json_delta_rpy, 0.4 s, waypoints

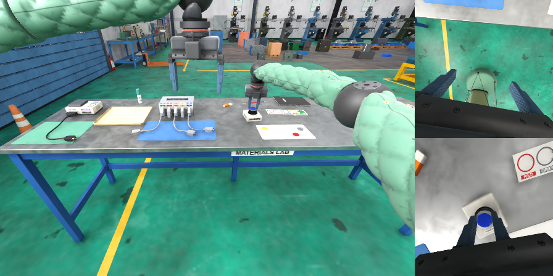R 1118 -117 74, 20 0 -98, 0 -100 0, 31. L 633 106 322, 0 0 -100, 0 -100 0, 110. Camera 153 14 471, 83 11 -54, 13 -99 0

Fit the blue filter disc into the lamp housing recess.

{"right": {"position": {"x": -2.3, "y": 0.5, "z": -2.6}, "grip": 0.24}, "left": {"position": {"x": 0.1, "y": -0.1, "z": -0.1}, "rotation": {"roll": 0.1, "pitch": 0.0, "yaw": 0.0}}}
